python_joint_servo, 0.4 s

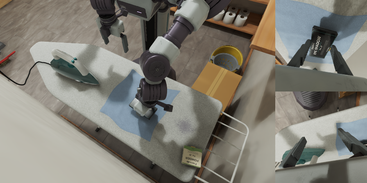R joints 136 -3 -107 109 -55 37 -152, 371 71 1010, 0 0 -100, 0 100 0, 104. L joints -49 145 22 87 -39 44 46, 548 326 921, -3 -22 -97, 99 -10 -1, 62. Torso joints 634. Camera 755 497 1567, -35 -32 -88, -53 84 -9
right.servo_j([2.382, -0.058, -1.860, 1.907, -0.953, 0.648, -2.659])
right.gripper.move(0.104)
left.servo_j([-0.858, 2.536, 0.391, 1.526, -0.676, 0.764, 0.809])
left.gripper.move(0.062)
torso.move(0.634)

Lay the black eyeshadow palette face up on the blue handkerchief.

right.servo_j([2.382, -0.060, -1.859, 1.907, -0.953, 0.647, -2.657])
left.servo_j([-0.940, 2.558, 0.543, 1.499, -0.747, 0.707, 0.915])
left.gripper.move(0.052)
